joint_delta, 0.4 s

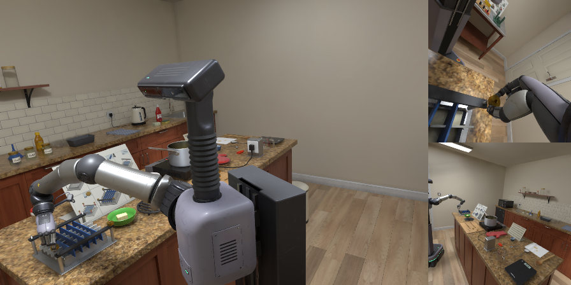R joints 120 31 -37 53 -138 96 33, 443 -437 109, 0 1 -100, 0 100 1, 10, tips 13 24 104, 13 55 105, 6 37 53, -8 35 47. Torso joints 826. Base. Camera 288 589 657, -40 -88 -26, -90 43 -8

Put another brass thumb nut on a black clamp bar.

R501505499509502496494490t501511497i502488496m500500500r500500500 B500500500
